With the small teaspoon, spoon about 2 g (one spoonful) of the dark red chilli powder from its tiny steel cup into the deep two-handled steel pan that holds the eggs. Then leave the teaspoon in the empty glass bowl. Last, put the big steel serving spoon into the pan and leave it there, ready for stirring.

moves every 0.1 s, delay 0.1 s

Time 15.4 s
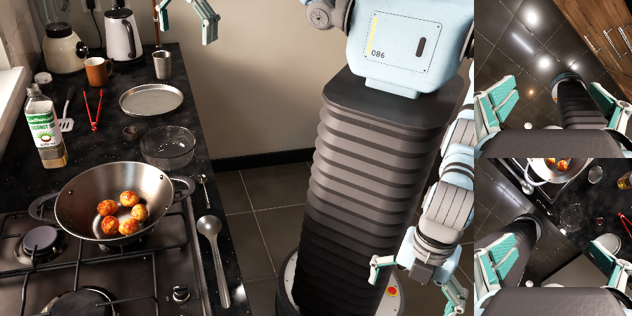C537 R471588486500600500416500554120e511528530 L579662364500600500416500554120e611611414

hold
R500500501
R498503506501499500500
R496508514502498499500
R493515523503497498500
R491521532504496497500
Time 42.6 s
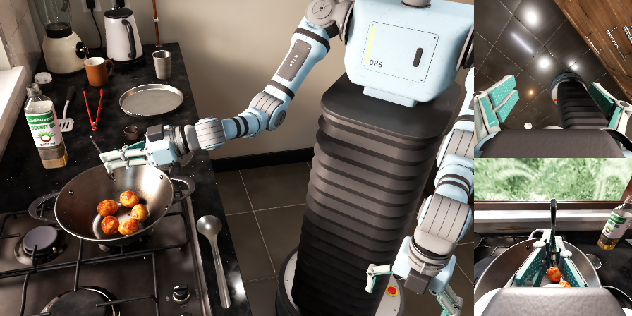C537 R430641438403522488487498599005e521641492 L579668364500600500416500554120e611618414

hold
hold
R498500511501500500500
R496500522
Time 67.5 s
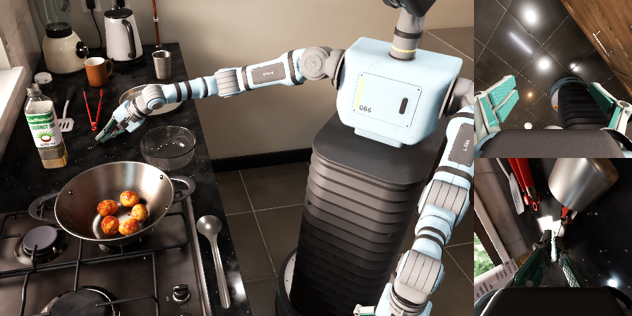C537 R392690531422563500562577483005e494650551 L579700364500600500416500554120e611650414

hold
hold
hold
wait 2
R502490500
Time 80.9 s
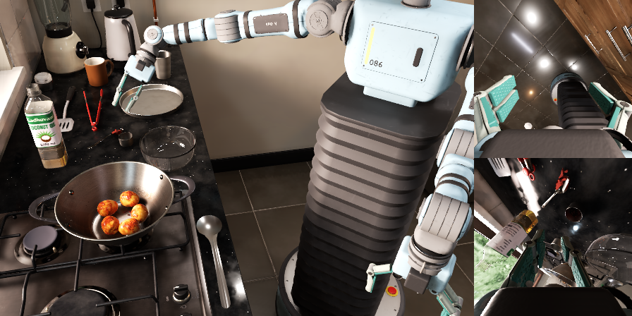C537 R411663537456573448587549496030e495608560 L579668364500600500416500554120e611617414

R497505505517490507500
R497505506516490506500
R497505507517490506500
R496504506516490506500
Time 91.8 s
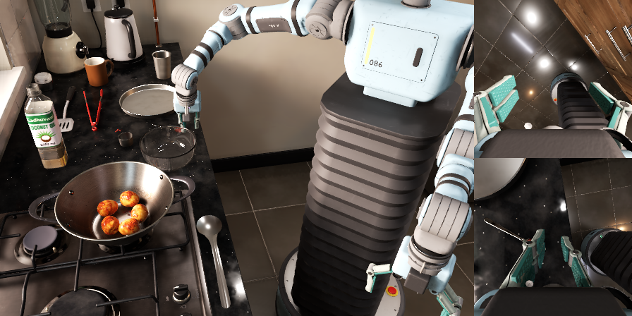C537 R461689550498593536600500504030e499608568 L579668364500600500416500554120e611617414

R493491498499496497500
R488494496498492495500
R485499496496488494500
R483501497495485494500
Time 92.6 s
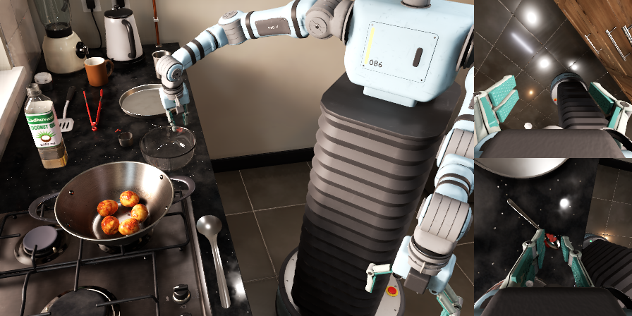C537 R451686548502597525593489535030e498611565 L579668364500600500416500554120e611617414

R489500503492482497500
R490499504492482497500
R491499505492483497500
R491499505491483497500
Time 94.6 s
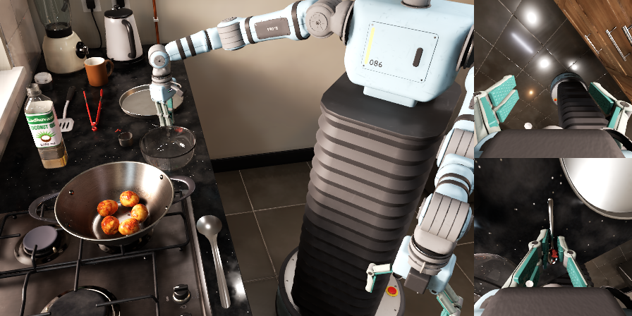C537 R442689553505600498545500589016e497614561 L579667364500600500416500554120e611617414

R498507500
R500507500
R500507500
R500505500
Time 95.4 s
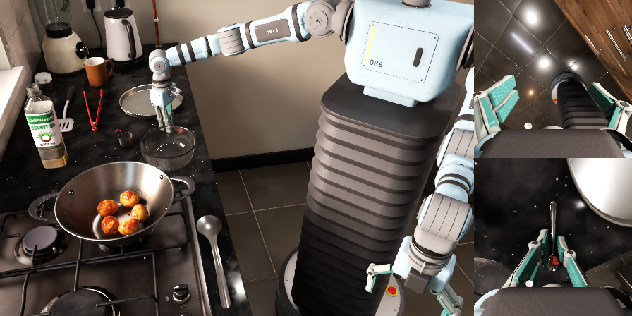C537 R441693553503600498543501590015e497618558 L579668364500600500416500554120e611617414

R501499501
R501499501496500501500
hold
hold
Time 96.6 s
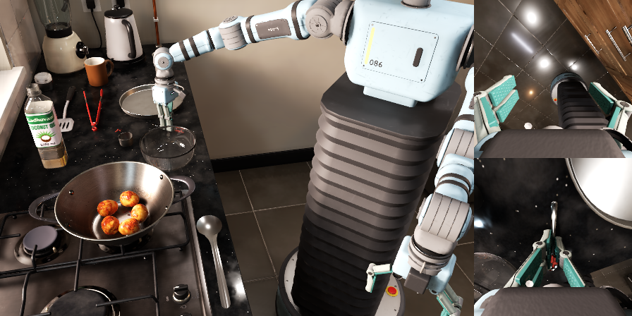C537 R441692554499599489543511590005e498614563 L579668364500600500416500554120e611617414

R500498500
R500496500
R501495500
hold
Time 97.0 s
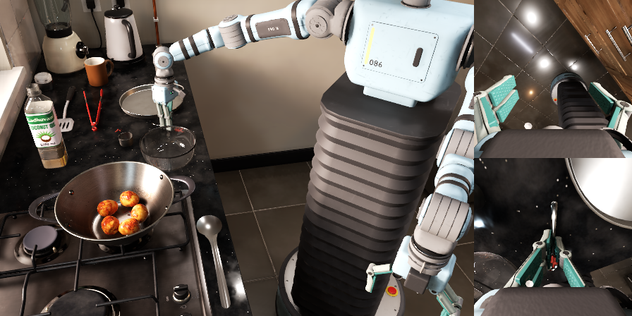C537 R441691554499599489543511590005e498614564 L579668364500600500416500554120e611617414

hold
hold
R497491497501500500500
R493483494501499500500
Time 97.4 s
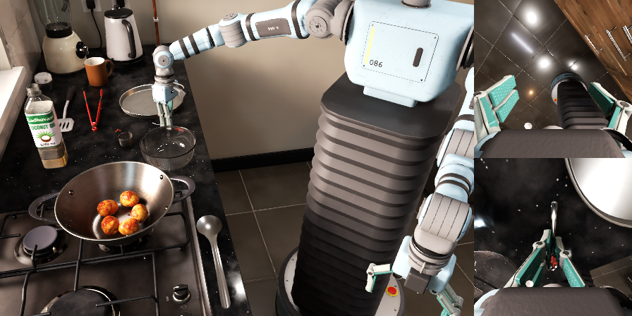C537 R441691553499599489543511590005e498613564 L579668364500600500416500554120e611617414

R492479491501497499500
R493478489501497499500
R492476486501497500500
R491475484501496500500
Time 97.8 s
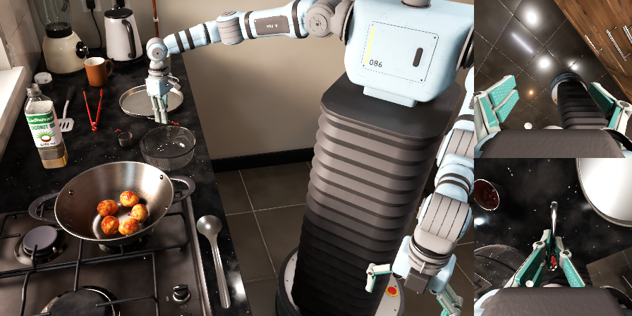C537 R438682549500600491540508591005e496610562 L579668364500600500416500554120e611617414

R490472476502495501500
R489469468502495502500
R490471460502494503500
R492475455501494503500
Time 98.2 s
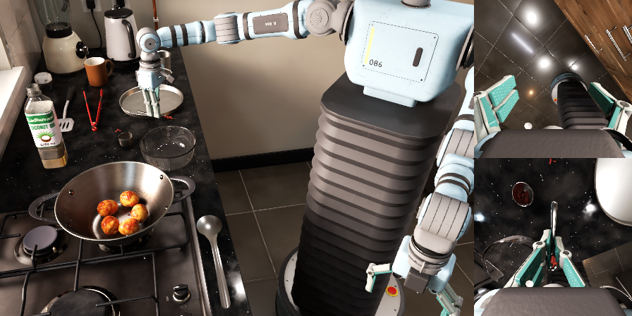C537 R434670539498600494533506594005e494609557 L579667364500600500416500554120e611617414

R493480452502494504500
R494483450502495505500
R495485450501495505500
R496487449501495505500
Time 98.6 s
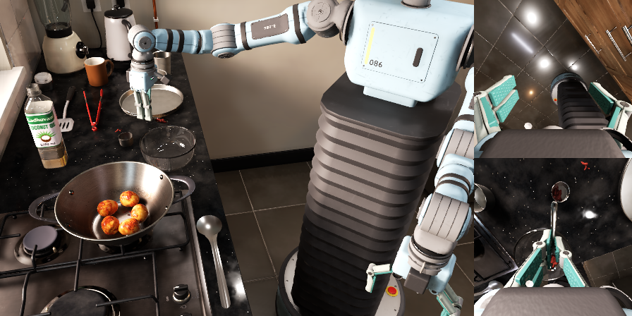C537 R432661519493600497526505597005e491614545 L579668364500600500416500554120e611617414

R496488448502495506500
R497489447502495506500
R498489447502495507500
R498489448502495507500
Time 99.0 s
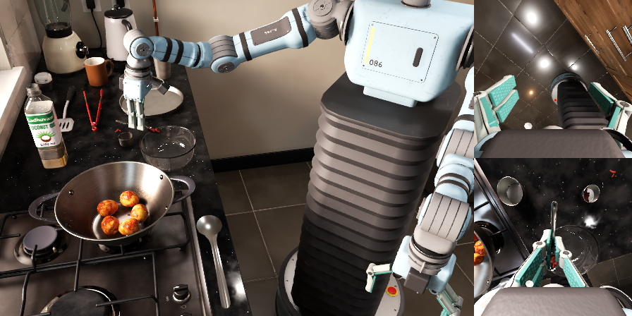C537 R430656498486599499518504598005e490616527 L579668364500600500416500554120e611617414

R499489448502495508500
R499490448502495508500
R499490447502495509500
R500490448502495510500
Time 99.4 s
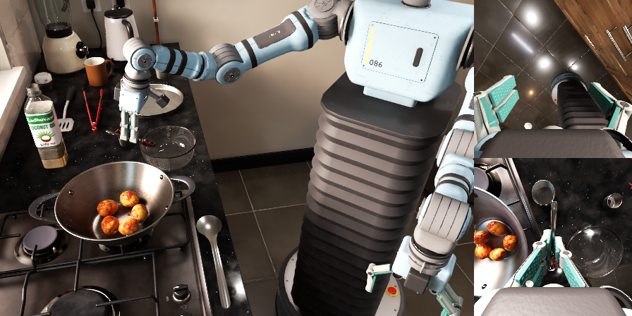C537 R430652477476597501511502599005e493615509 L579668364500600500416500554120e611617414

R500490448502496512500
R500491449502496513500
R499491451502496515500
R499491454503496517500
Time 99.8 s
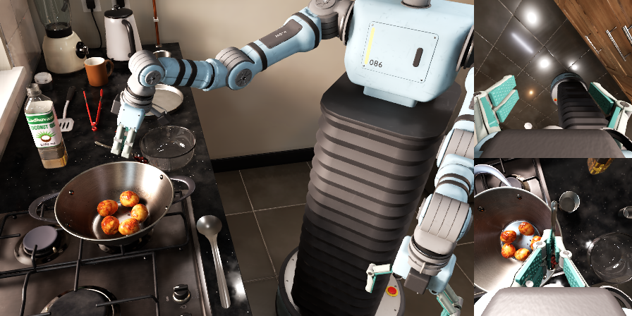C537 R430648456461592503505499600005e498611492 L579668364500600500416500554120e611617414

R498492461503496519500
R498494469502497519500
R498496481501498519500
R499497491501499520500
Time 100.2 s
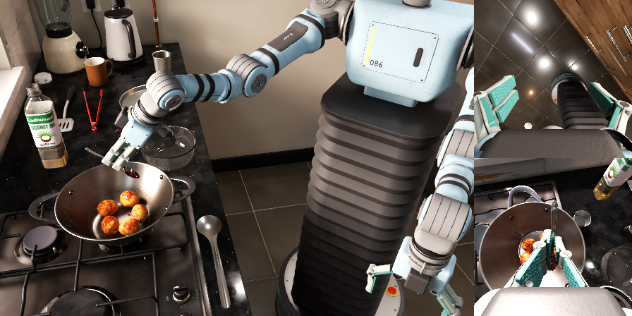C537 R430645441439579504502497600005e506610482 L579668364500600500416500554120e611617414

R499499497501500521500
R499499498501500521500
R499499497502500521500
R499499497502500520500
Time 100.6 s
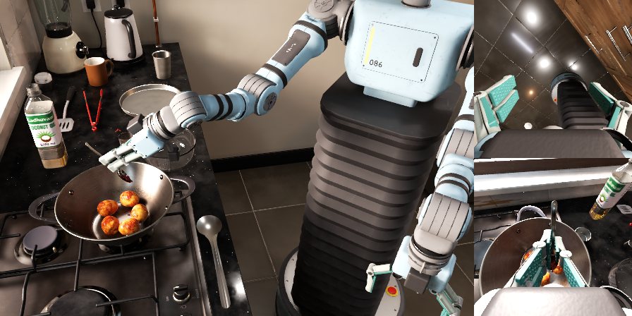C537 R429643439419558504502496600005e513623482 L579667364500600500416500554120e611617414

R499499497501500520500
R499499498501500520500
R500499499501500519500
R500499498501500516500
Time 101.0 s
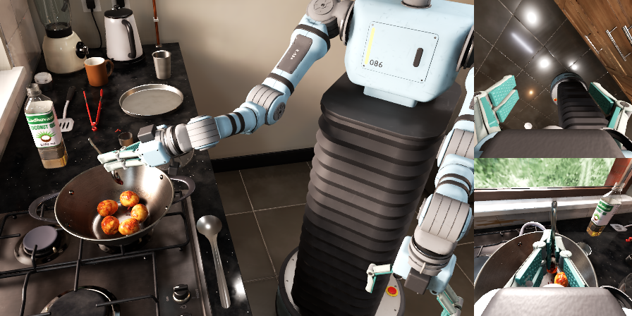C537 R429642438406533505504496600005e518631482 L579668364500600500416500554120e611617414

R500499499501500512500
R500500499501499509500
hold
hold
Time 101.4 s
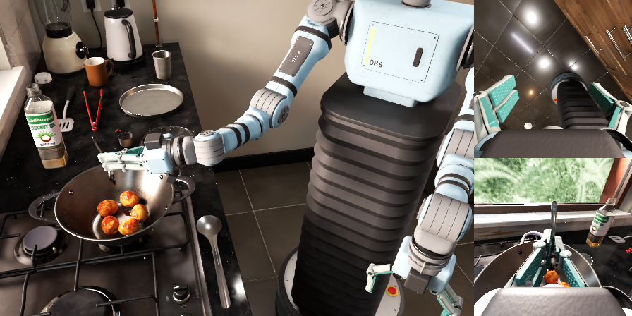C537 R429641437402518505504495600005e521633483 L579668364500600500416500554120e611617414

hold
hold
R503497500500500504500
R505493500501500508500
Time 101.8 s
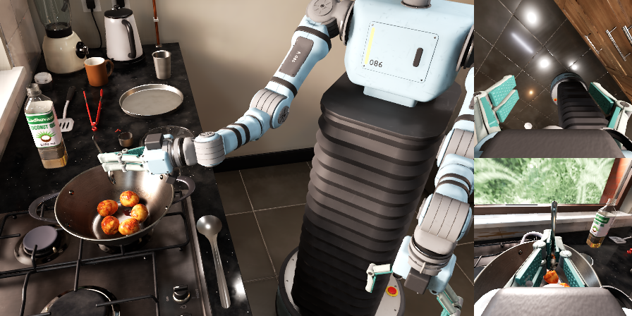C537 R429641437402517505504495600005e521634483 L579668364500600500416500554120e611617414

R508489500501500512500
R510487500501501515500
R511486500501501517500
R510487500501500516500
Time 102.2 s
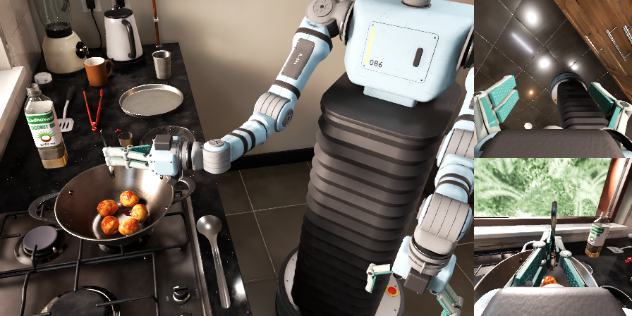C537 R432637437400499505505495600005e524637483 L579668364500600500416500554120e611617414

R508490499501499513500
R505492500500500509500
R503496500500500505500
hold
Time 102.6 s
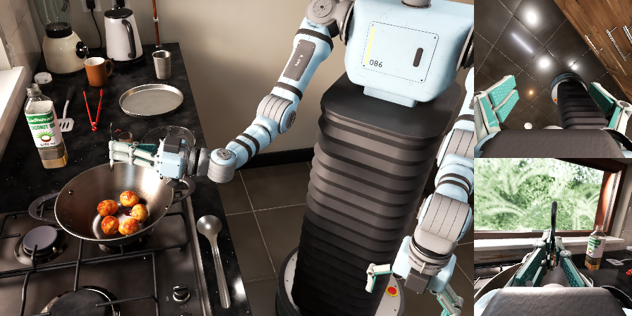C537 R435633437401483505505496600005e526638484 L579668364500600500416500554120e611617414

hold
hold
R495499510500500498500
R491498520500499495500
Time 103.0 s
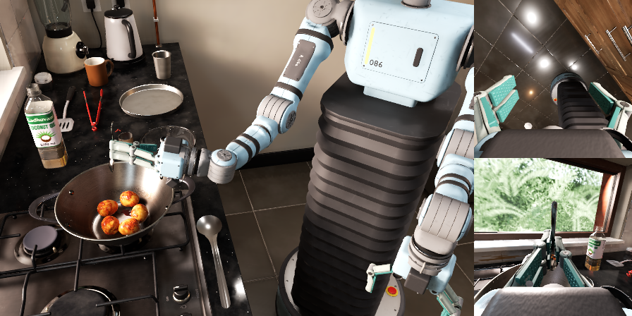C537 R435633437402483504505495600005e526638484 L579668364500600500416500554120e611617414

R486499531500498493500
R484502540500498492500
R482506546500498492500
R481510550500497491500
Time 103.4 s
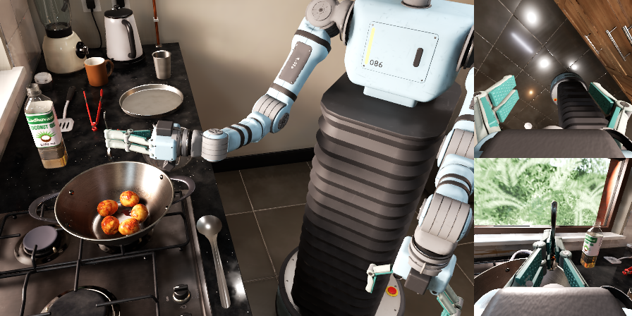C537 R429633450400494501501495600005e523645495 L579668364500600500416500554120e611617414

R481513551500497491500
R482516551501496491500
R484517550501496491500
R484518550501496490500
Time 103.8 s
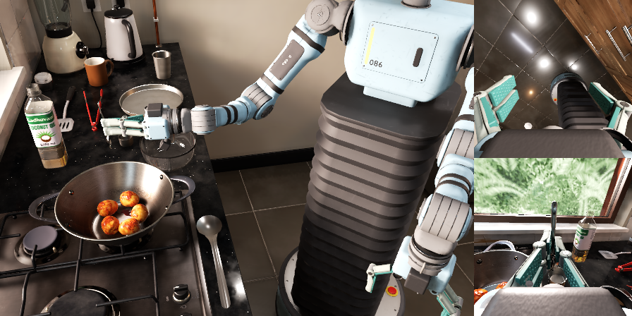C537 R421639471400507494494494600005e515648518 L579668364500600500416500554120e611617414

R484518550501497490500
R485519551501497490500
R486519550501496489500
R486521551502496489500
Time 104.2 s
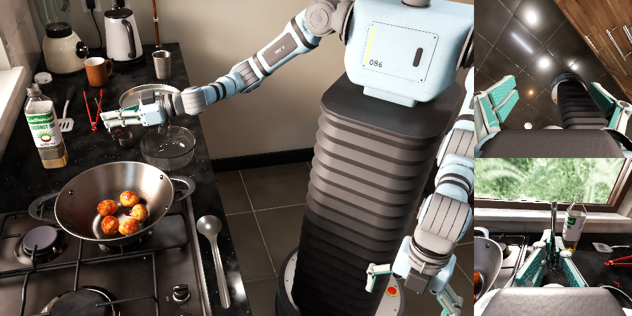C537 R414647492403520489487494599005e508641543 L579668364500600500416500554120e611617414

R487521550502497489500
R488522549502497489500
R489523549502497488500
R491525548501497489500
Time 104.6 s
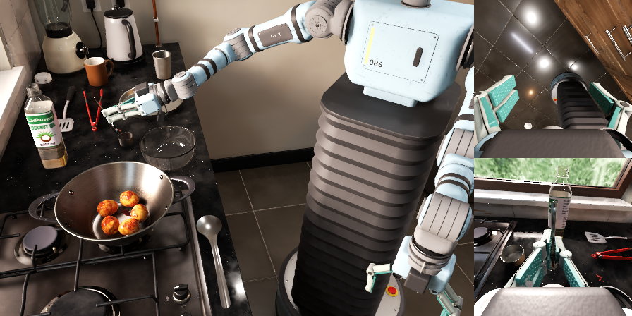C537 R409657512408534483480494598005e502623562 L579667364500600500416500554120e611617414

R495525542501497490500
R498524533501498492500
R500522523501499495500
R502518513
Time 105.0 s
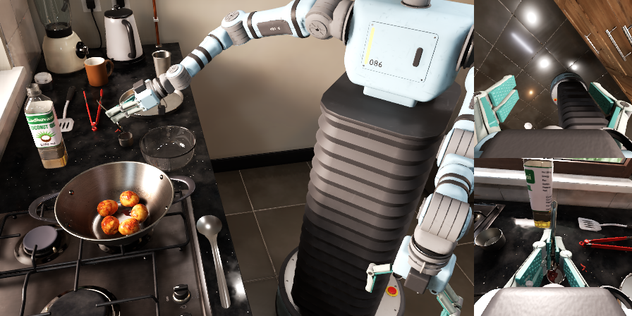C537 R406667528413545480475496597005e501612568 L579667364500600500416500554120e611617414

R502517506501500499500
R501516502
R500514501
R501512502500501500500
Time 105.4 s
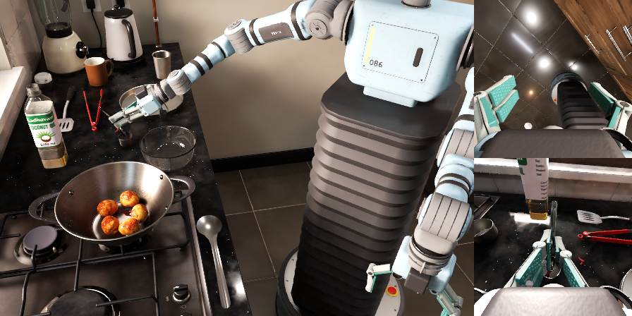C537 R406674530414547480474495597005e503619567 L579668364500600500416500554120e611617414

R502508505500502500500
R503503508500504500500
R503500511500506500500
R503499513500507500500
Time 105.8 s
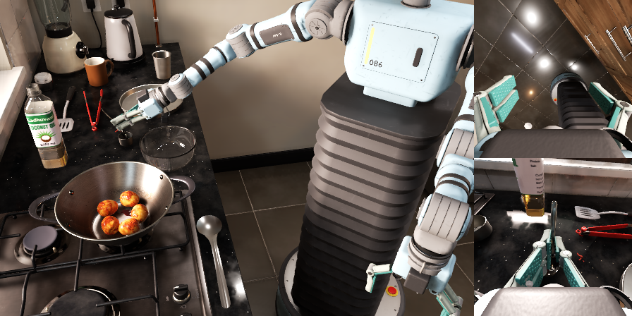C537 R407677533413547483478495598005e504622566 L579668364500600500416500554120e611617414

R503500512500508500500
R503499512500509500500
R503499511500509500500
R502500510500508500500
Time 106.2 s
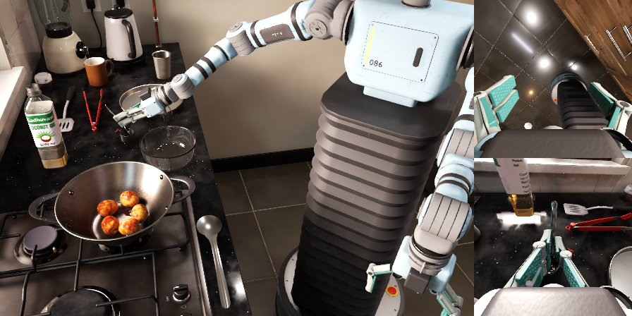C537 R408677538412547493490496599005e505621568 L579668364500600500416500554120e611617414

R502500508500508500500
R502500507500507500500
hold
hold
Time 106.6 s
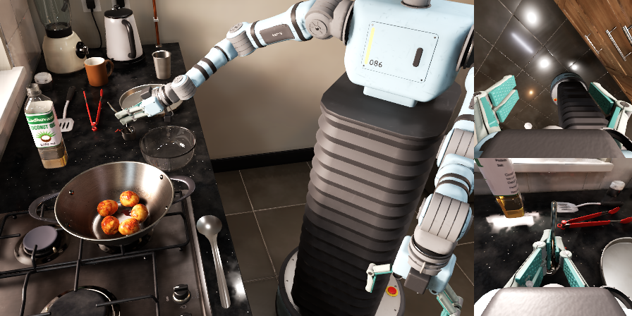C537 R409677541412547502500496600005e505621568 L579668364500600500416500554120e611617414

hold
hold
hold
hold
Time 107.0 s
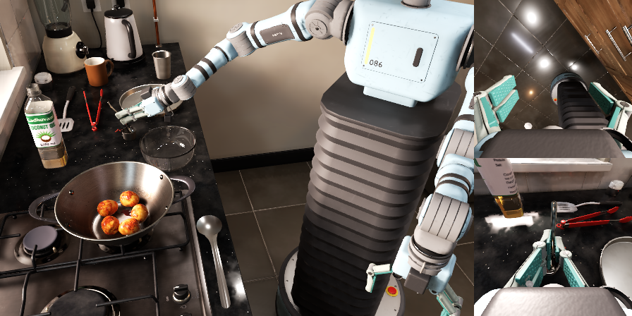C537 R409677541412547502500496600005e505621568 L579668364500600500416500554120e611617414

R500499501499501502500
R500498501498503505500
R500498500497503507500
R500498499496503508500
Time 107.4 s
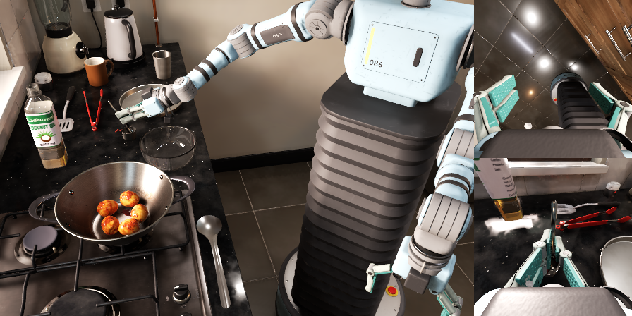C537 R409677542410543504503498600005e505622567 L579668364500600500416500554120e611617414

R500498500496503509500
R500498500496503508500
R500499500496503508500
R500499500496503508500
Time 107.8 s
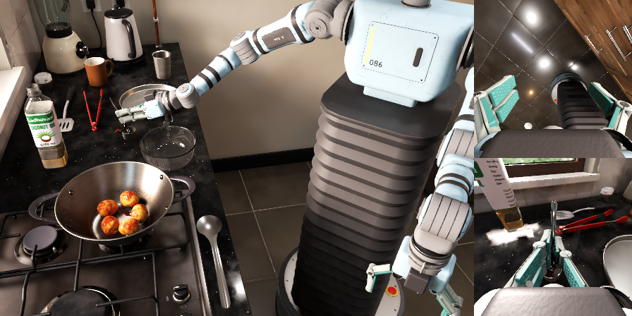C537 R408676542406534505507504600005e508627566 L579668364500600500416500554120e611617414

R500501500497502506500
R500503499
R500504500
R500504500
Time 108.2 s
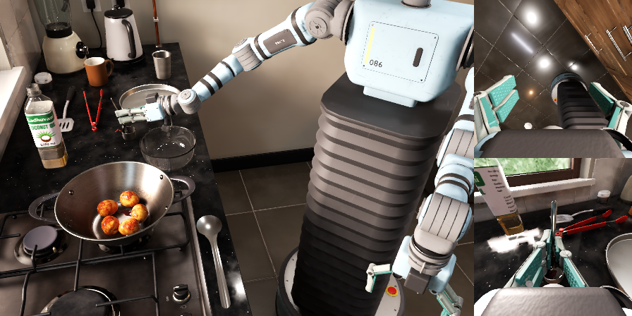C537 R408677541404527506509508599005e509632564 L579668364500600500416500554120e611617414

R500503501499500498500
R499501501499500494500
R499501501498500492500
R499501500498501491500
